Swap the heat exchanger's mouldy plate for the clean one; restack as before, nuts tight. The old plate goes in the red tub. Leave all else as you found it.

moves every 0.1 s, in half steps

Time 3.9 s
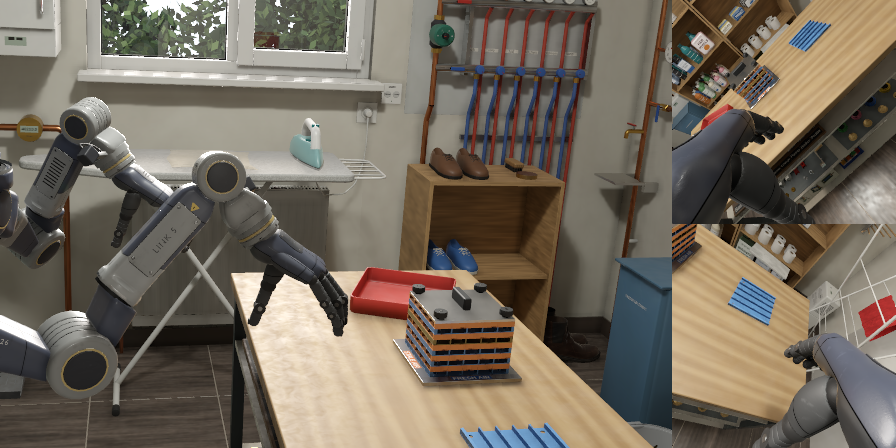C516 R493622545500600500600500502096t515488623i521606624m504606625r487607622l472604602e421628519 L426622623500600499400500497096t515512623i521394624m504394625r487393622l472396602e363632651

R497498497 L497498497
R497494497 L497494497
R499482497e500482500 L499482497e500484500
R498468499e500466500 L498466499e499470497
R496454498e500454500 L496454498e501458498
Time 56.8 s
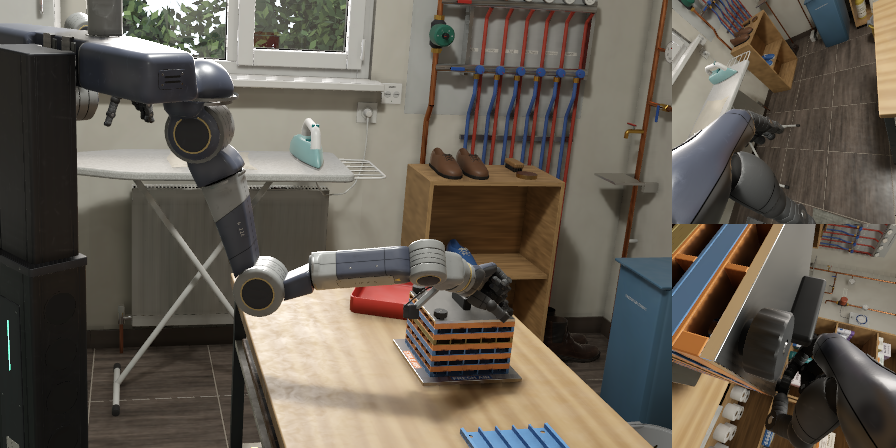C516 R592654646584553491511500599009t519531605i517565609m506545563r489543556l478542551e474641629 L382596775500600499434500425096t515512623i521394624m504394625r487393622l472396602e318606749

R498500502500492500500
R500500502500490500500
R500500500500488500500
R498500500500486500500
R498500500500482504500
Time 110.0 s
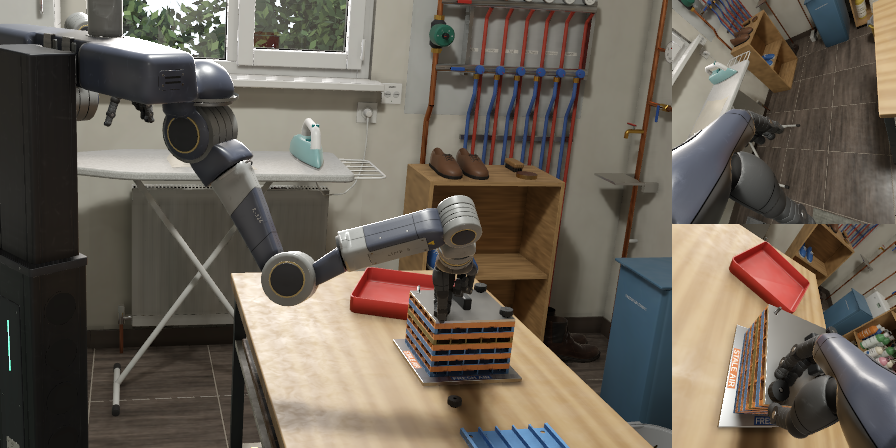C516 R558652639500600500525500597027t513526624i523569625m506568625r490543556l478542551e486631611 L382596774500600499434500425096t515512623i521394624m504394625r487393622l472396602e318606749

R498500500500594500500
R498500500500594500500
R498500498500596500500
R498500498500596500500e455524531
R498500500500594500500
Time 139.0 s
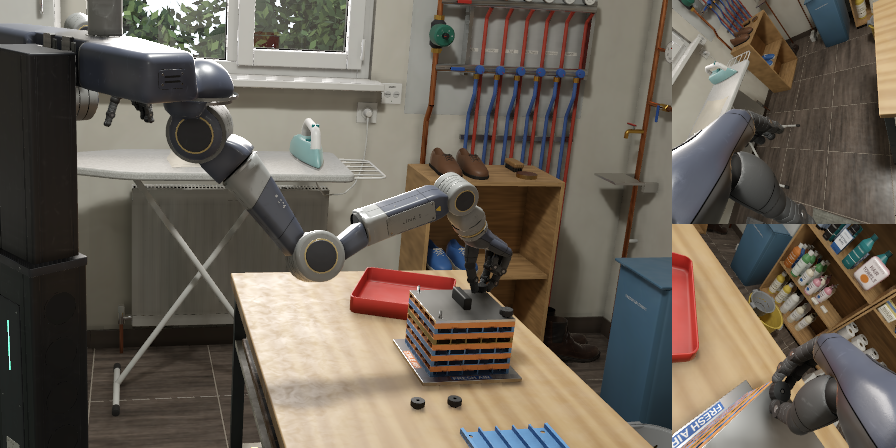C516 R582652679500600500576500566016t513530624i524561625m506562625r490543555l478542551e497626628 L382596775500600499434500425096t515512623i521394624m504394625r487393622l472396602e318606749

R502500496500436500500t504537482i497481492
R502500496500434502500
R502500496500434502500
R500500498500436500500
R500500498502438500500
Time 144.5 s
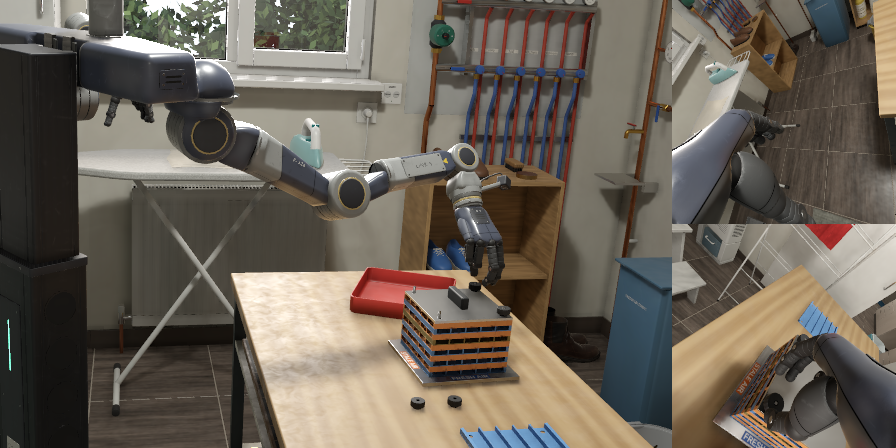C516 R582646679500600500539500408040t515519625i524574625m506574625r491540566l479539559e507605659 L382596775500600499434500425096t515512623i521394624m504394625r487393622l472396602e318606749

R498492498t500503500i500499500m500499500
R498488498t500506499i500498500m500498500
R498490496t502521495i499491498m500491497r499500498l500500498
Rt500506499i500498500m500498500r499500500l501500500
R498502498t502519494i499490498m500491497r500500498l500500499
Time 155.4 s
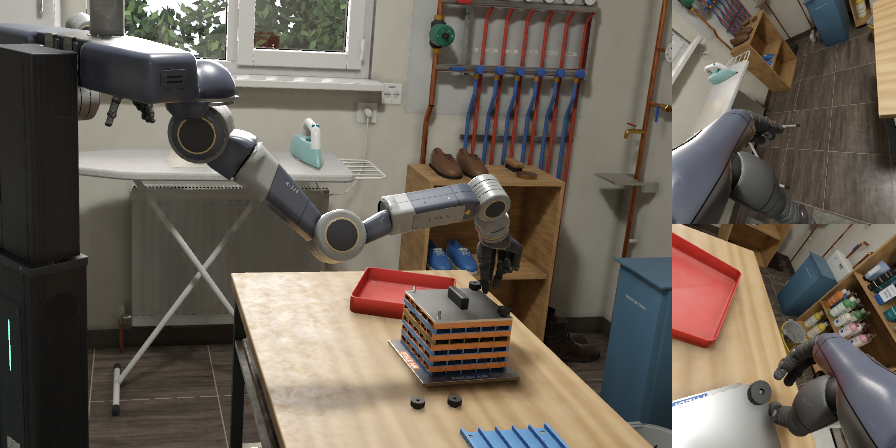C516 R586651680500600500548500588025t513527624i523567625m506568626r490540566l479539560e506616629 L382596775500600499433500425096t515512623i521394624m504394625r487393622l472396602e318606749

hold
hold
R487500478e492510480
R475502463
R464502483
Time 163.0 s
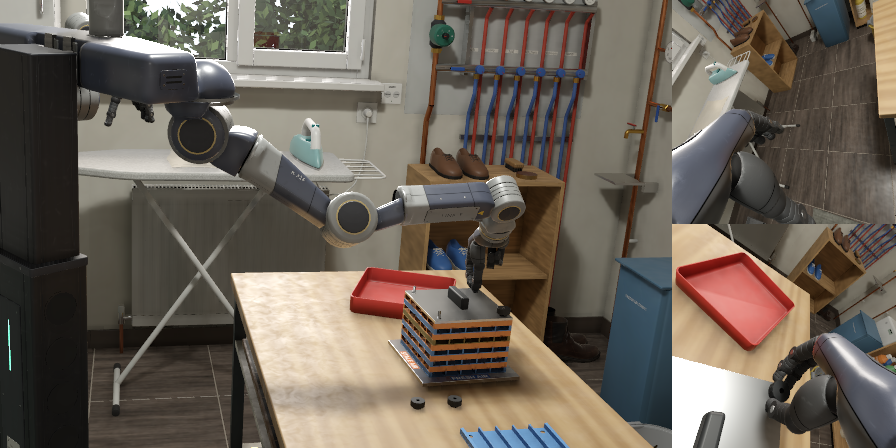C516 R580651679500600500501500600018t518529624i524563625m506562625r490541557l478541552e511608630 L382596774500600499434500425096t515512623i521394624m504394625r487393622l472396602e318606749

R496492500r500501499
R496488500i499496499r500501499
R496482500
R498478498
R500480498t500508498i500498500r500501499
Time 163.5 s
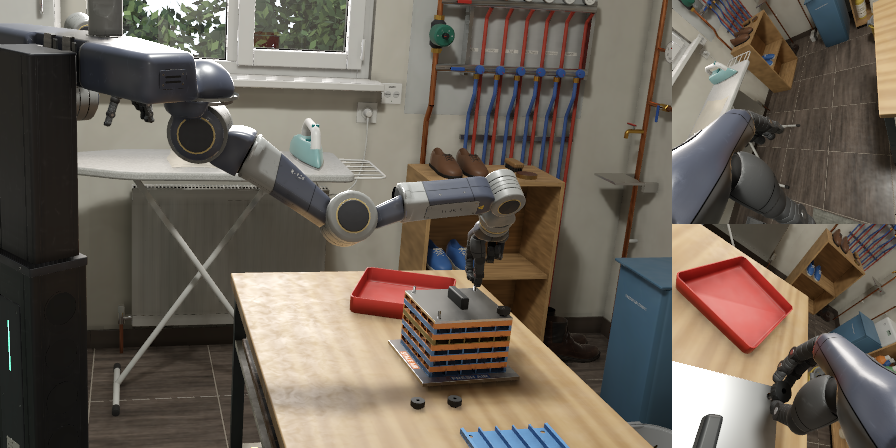C516 R579648680500600500501500600018t512530624i524562624m506564626r490542556l478542551e511608630 L382596775500600499434500425096t515512623i521394624m504394625r487393622l472396602e318606749

R500484500t501506498i500499500m500494498
R498490498r500501500
hold
R498498498m500495498
hold
hold
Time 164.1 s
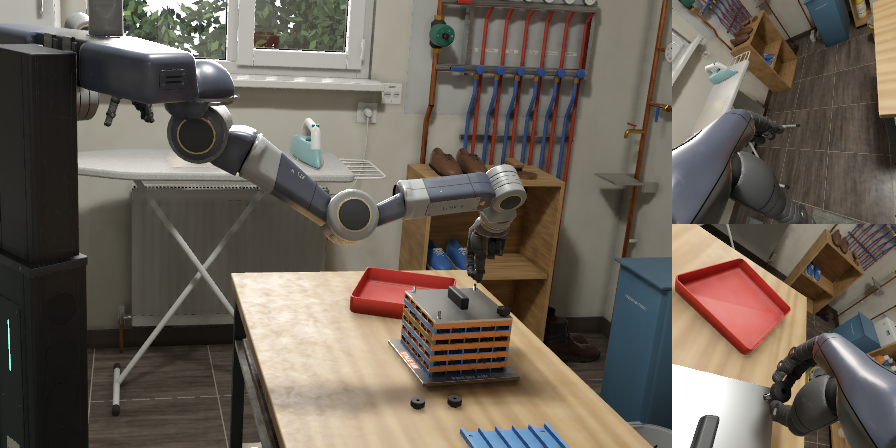C516 R580646680500600500501500600019t513529624i524563625m506564626r490543556l478542551e511607630 L382596775500600499434500425096t515512623i521394624m504394625r487393622l472396602e318606749

Rt501507499
R496498498
R494490492500504500500
R486484482500510500500
R471482459500524500500e469544455
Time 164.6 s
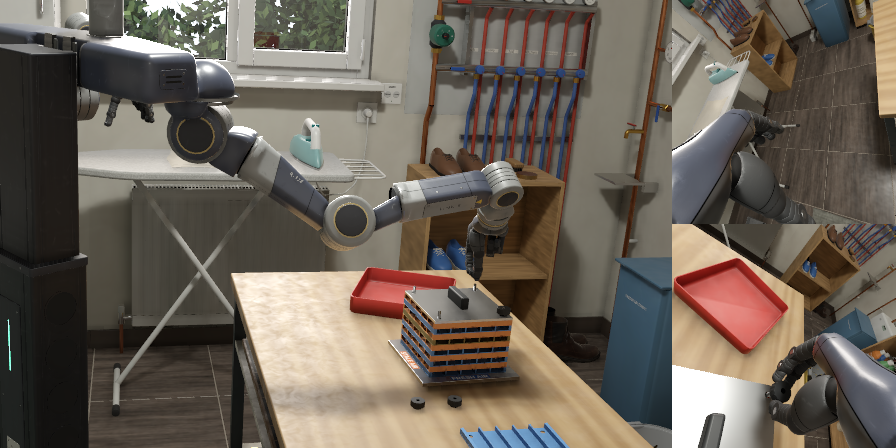C516 R578644677500600500507500600019t513529624i524563625m506564626r490543556l478542551e510609628 L382596775500600499434500425096t515512623i521394624m504394625r487393622l472396602e318606749

R458484439500538500500e449564441
R444488421500548500500t502508498i499497499m500494498
R434494406500558500500t502509498
R426498398500564500500t502511497i499496498m500493497
R423500392500568502500i499496499
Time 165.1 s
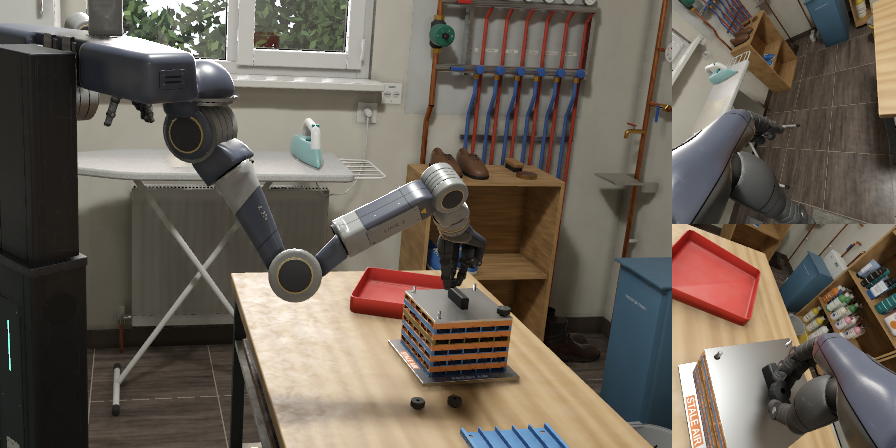C516 R562642653501600500556499583018t515529624i524563624m506563626r490543556l478542551e489630614 L382596774500600499434500425096t515512623i521394624m504394625r487393622l472396602e318606749

R423500390500570502500
R423500388500570502500t500510497m500494498
R427510392498566502500
R432528400498562502500
R440556410498554502500
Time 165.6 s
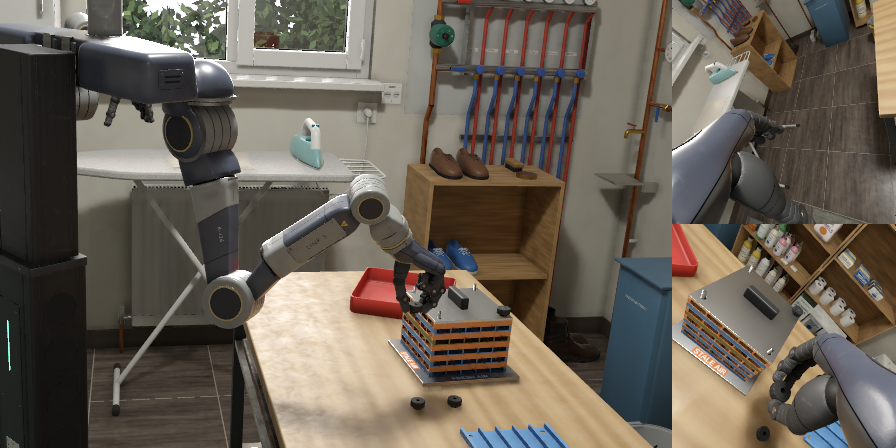C516 R542646624501600501594499534018t515530624i524563625m506563626r490543556l478542551e463643617 L382596775500600499434500425096t515512623i521394624m504394625r487393622l472396602e318606749

R450584425498544502500
R456604435498540502500
R460612439498538500500
R463606445498532500500
R471590457498524500500
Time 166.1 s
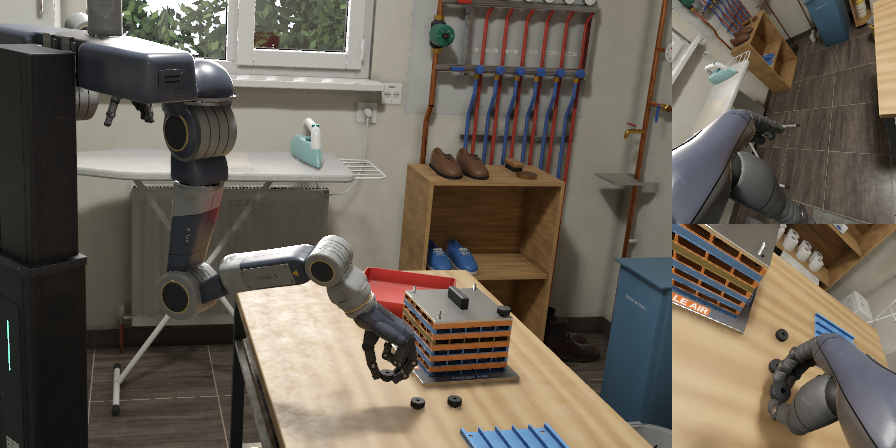C516 R532673608500600500600500500018t515530624i524563625m506563626r490543556l478542551e441647634 L382596775500600499434500425096t515512623i521394624m504394625r487393622l472396602e318606749

R481568470500516500500
R490546484500508500500
R496528494t499506498i499497499m500496498
R498516498
R500510500t500503499i500499499m500498499
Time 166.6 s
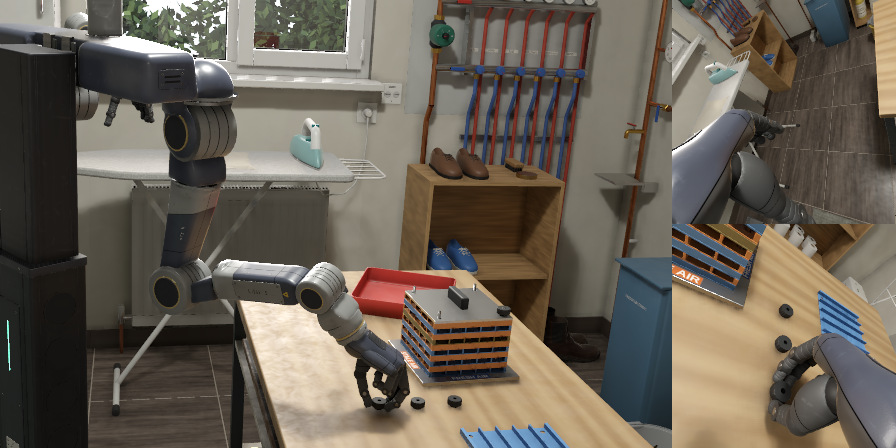C516 R530683605500600500600500494019t514529624i523562625m506563625r490543556l478542551e437647638 L382596775500600499434500425096t515512623i521394624m504394625r487393622l472396602e318606749

Rt501501500i501500500m500500501
Rt501499500i500502500m500502500
Rt500498500i500503500m500503500
Rt500497500i500504500m500505500
Rt500496500i500504500m500504500
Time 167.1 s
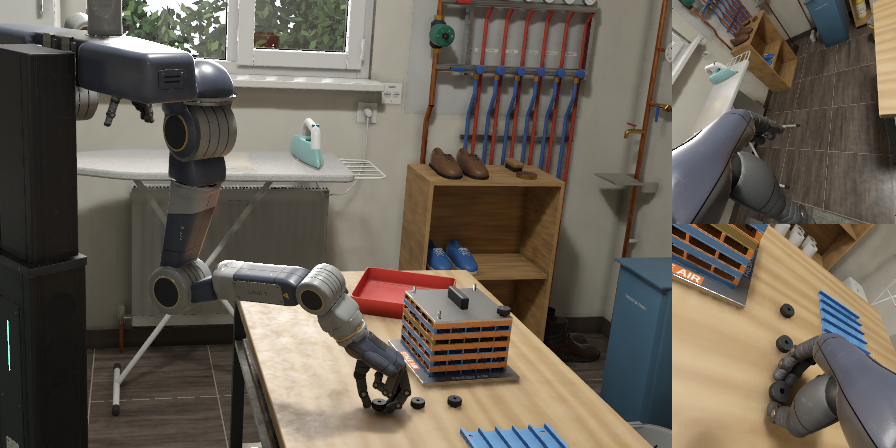C516 R530683605500600500600500495025t515526624i524566625m506566625r490543556l478542551e437647638 L382596775500600499434500425096t515512623i521394624m504394625r487393622l472396602e318606749

Rt500498500m500504500
Rm500503500
hold
hold
R500486498t500499500i500501500m500502500r500499502l500499501
R504466502500502500500r500498505l500500503
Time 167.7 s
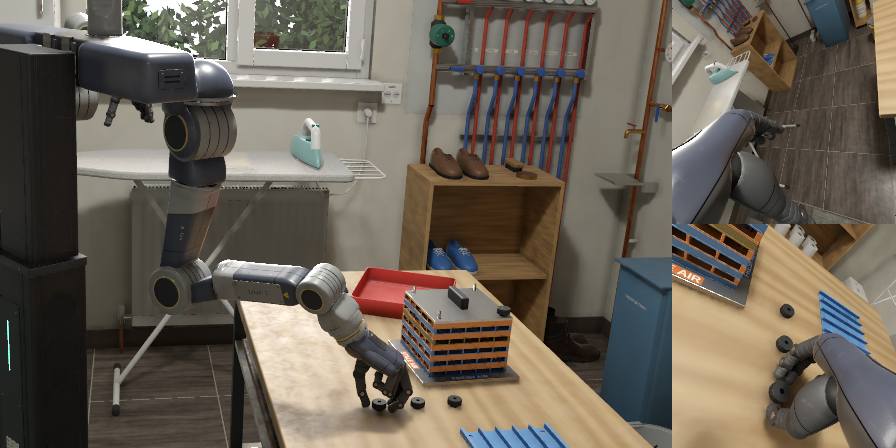C516 R530682606500600500600500495030t515524624i524569625m506570625r490543556l478542551e437647638 L382596775500600499434500425096t515512623i521394624m504394625r487393622l472396602e318606749

R518436510500508500500i500501501m500501500r500499504l500499503
R530410519500512500500i500501501r500497504l501498506
R541392525500516500500m500499500r500498504
R549386531500518500500l500500503
R557392537500522500500l500500502
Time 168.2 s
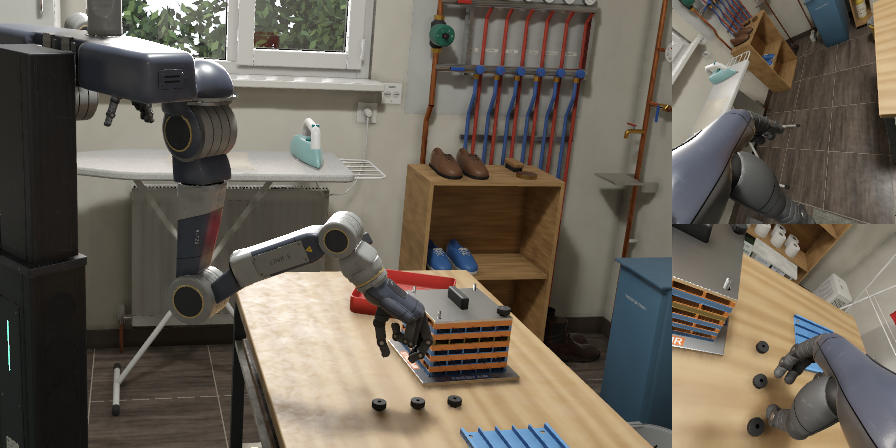C516 R539658612500600500598499483031t515524624i524570626m506571625r490540563l478539558e449647628 L382596775500600499434500425096t515512623i521394624m504394625r487393622l472396602e318606749

R565406544502526502500r500500502
R581436554502532502500
R594466564500538500500l501500501
R604486573500540498500r500501501
R608494575500542498500
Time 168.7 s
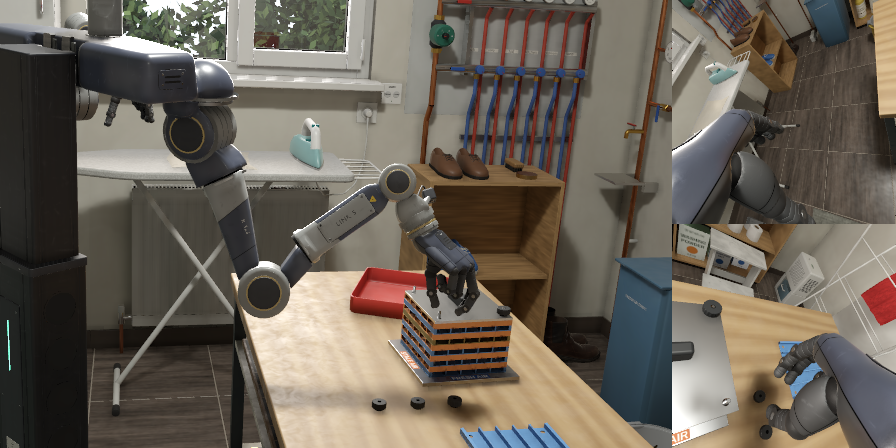C516 R562643628499600500588500453031t515524624i524570626m506570625r490540565l479539559e479638622 L382596775500600499434500425096t515512623i521394624m504394625r487393622l472396602e318606749

R610498575500544498500
R608500573502544498500
R592506564502536498500
R573512550500528498500
R543514529500518498500
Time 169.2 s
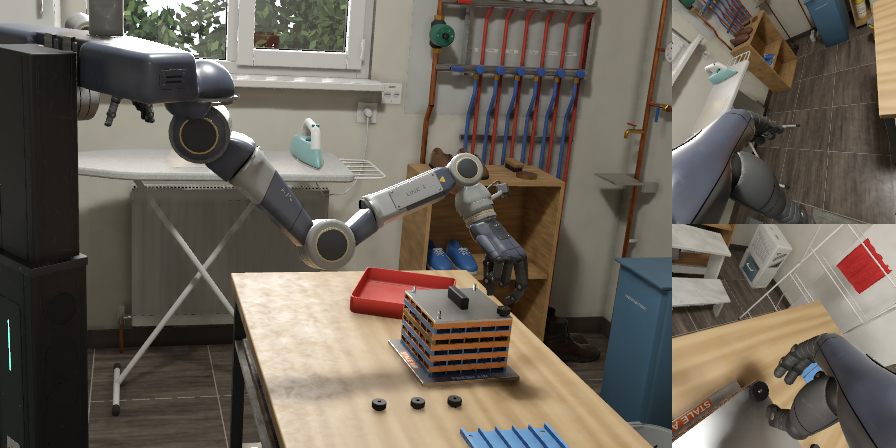C516 R588644647499600499566500425031t515524624i524570626m506570625r490540566l479539560e503620636 L382596775500600499434500425096t515512623i521394624m504394625r487393622l472396602e318606749

R518514510502510498500
R504510500
hold
hold
hold
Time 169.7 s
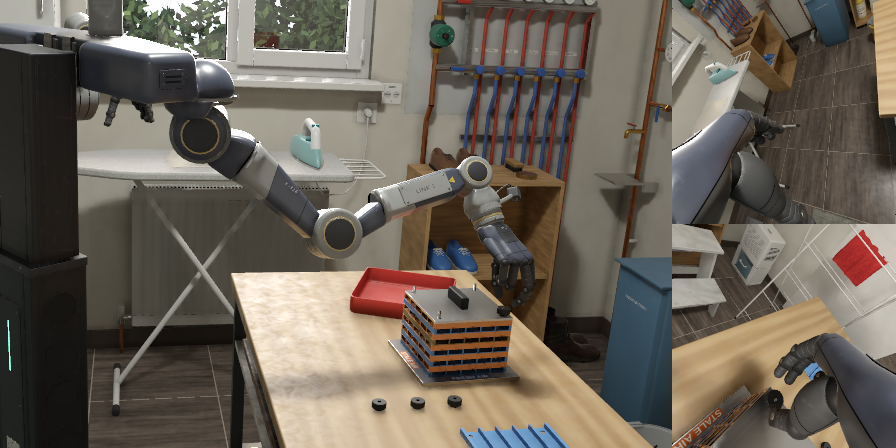C516 R591646649500600500563500422031t515524624i524570626m506570625r490540566l479539560e504617638 L382596775500600499434500425096t515512623i521394624m504394625r487393622l472396602e318606749

R494506496i500499500
R490514494t501505499i499496499m500497499r500500499l500500499
R488520494t500500501i500499500m500499500r499500500l500499500
R490524496t500500501
R494520496r500500501
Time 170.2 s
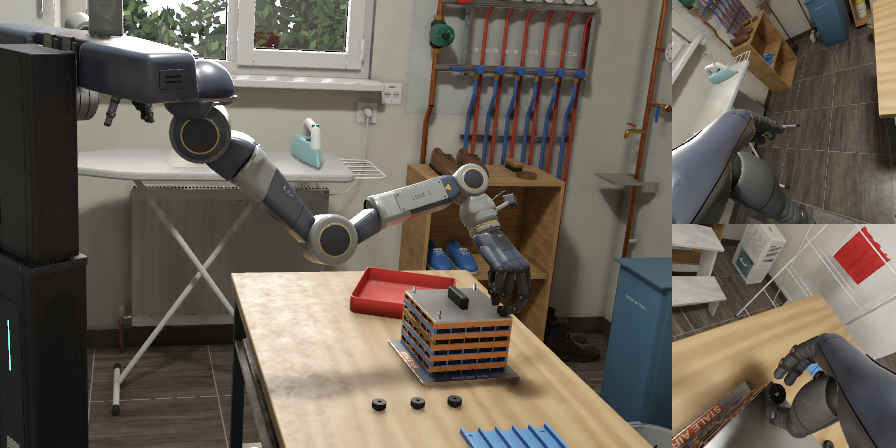C516 R589650648500600500563500422029t515525624i524568625m506569625r490540566l479539560e502620638 L382596775500600499434500425096t515512623i521394624m504394625r487393622l472396602e318606749

R496514498t500504500i500496500m500496500
Rt500506500i500494500m500495500
Rt500506500i500494500m500495500
R498500498t500506500i500494500m500495500
Rt500501500i500499500m500495500
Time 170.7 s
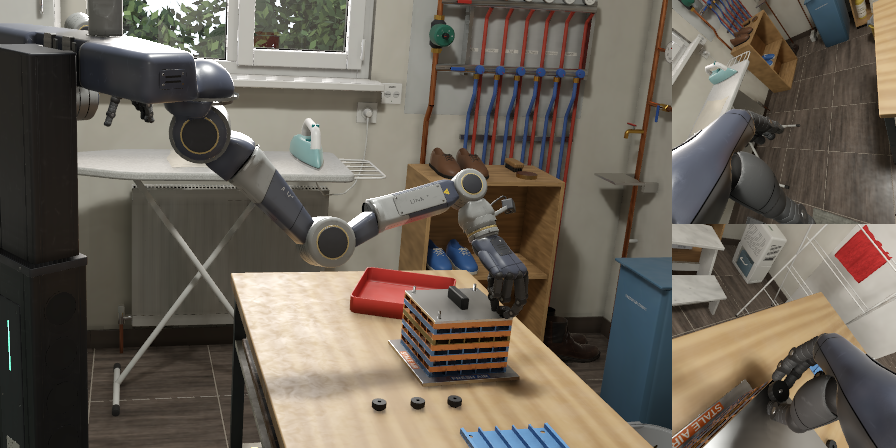C516 R589652648500600500563500422020t515528625i524563626m506563626r490540566l479539560e502621637 L382596775500600499434500425096t515512623i521394624m504394625r487393622l472396602e318606749

Rt500503499i499497499m500499500
Rt502518495i498491497m500494497r500500498l500501499
Rt503532487i497484494m499488493r500500497l501500497
R498500500500498500500t505540481i497479492m499483491
R498500498500486500500r500500497l501500497
R500500496500474500500m500482492r500500497l501500497
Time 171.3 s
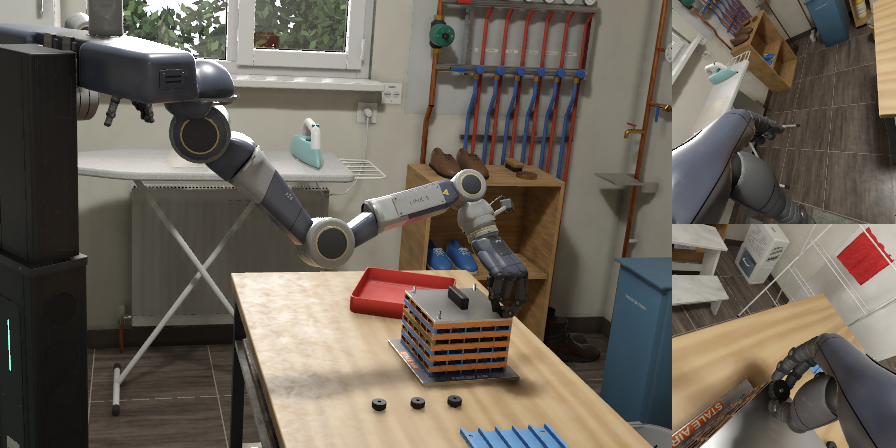C516 R589652648500600500564500424016t515531624i525562626m506562625r490540564l479539557e501622637 L382596775500600499434500425096t515512623i521394624m504394625r487393622l472396602e318606749

R500500498500468500500
R500500498500468500500m499483492r500500497l500500498
R502500500500466500500t502538481i495479491r500500497l500500498
R502500500500466500500
R502500500500466498500t499538481m499486492r500501498l500501498
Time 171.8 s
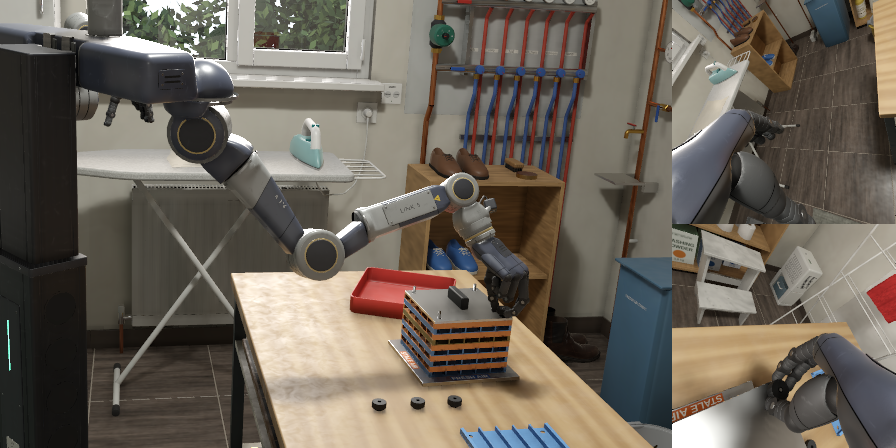C516 R588652647500600500585500448015t519531624i524563626m506560624r491540559l479539553e497626632 L382596775500600499433500425096t515512623i521394624m504394625r487393622l472396602e318606749

R500500500500466498500
R500500500500466500500
R502500498500468500500t497537482i497477491m501486493r499501499l500501499e495504478
R502498500500468500500
R502498500500466500500
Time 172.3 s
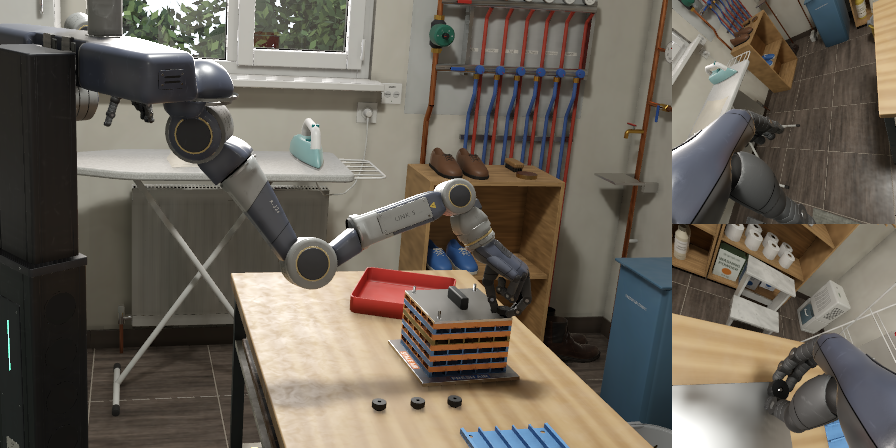C516 R588652647500600499597500476015t520531624i523563626m506560624r490541557l479541552e494628627 L382596775500600499434500425096t515512623i521394624m504394625r487393622l472396602e318606749

R502500500502466500500t496537481r500501499l500501499
R500500500502466498500
R500500500500466498500
R500500500500466500500t495538481i497478491m499486493r500501499
R500500500500466500500
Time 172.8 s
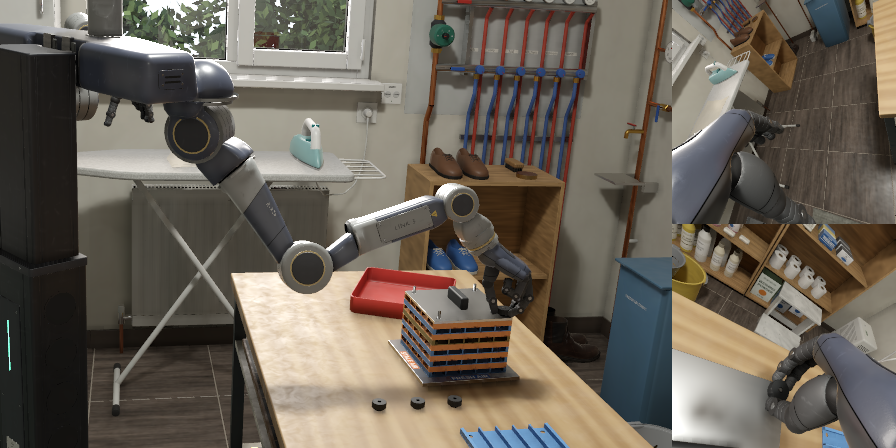C516 R589652647500600500600500507016t518531624i524563626m506560624r490542556l478542551e493629623 L382596775500600499434500425096t515512623i521394624m504394625r487393622l472396602e318606749

R500500500500468500500
R500500500500468500500t498538482i496480492
R500500498500466500500
R502500498502466500500
R502500498502468500500
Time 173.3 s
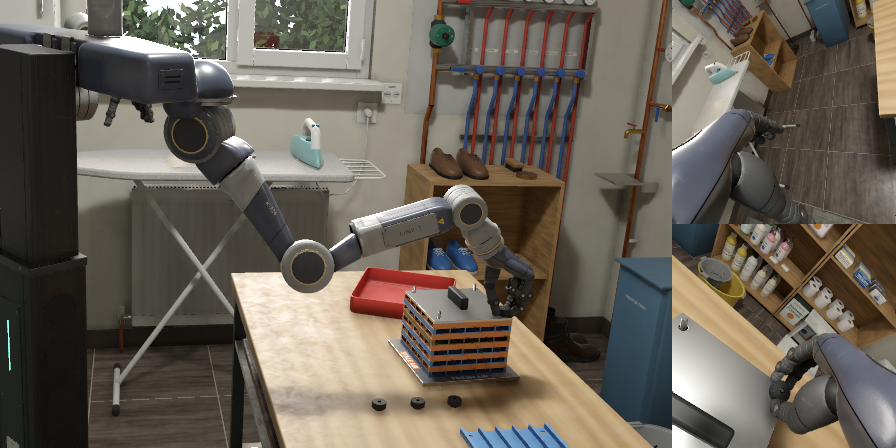C516 R589652648500600500593500536015t513531624i526561625m505562625r490543556l478542551e495627621 L382596775500600499434500425096t515512623i521394624m504394625r487393622l472396602e318606749

R500500498500468500500
R500500498500464500500
R502500498500454500500
R502500498500442500500t503538482i495482493m500483492
R500500498500436500500
